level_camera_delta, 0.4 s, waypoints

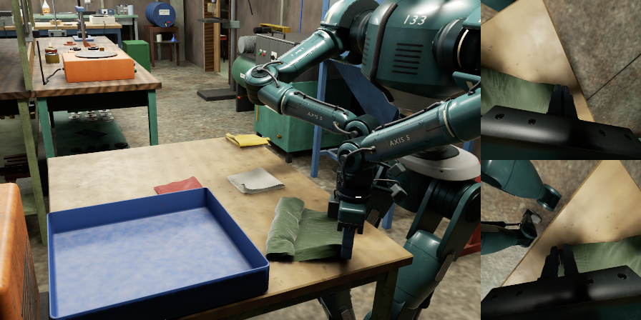R 271 494 902, 0 100 0, -24 1 -97, 11. L 223 494 750, 0 100 -1, -26 -1 -97, 2. Base. Camera 518, 1 37 93, 100 -2 0

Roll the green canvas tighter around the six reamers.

R493483503496507501497 L493483501502493499501 B500500500
